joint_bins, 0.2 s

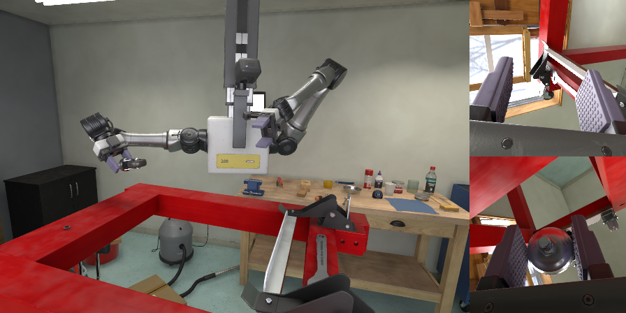R joints 40 89 -24 110 -56 75 -23, 424 -419 1391, 28 60 -75, -74 63 23, 44. L joints 157 24 -139 127 37 -23 25, 488 43 1511, 74 -52 -42, -34 24 -91, 62. Torso joints 647. Base. Camera 1315 -82 1607, -98 5 -20, 5 100 3

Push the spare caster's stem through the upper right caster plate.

174 118 84 128 125 126 135 92 127 129 129 128 128 127 127 168 129 128 128 128
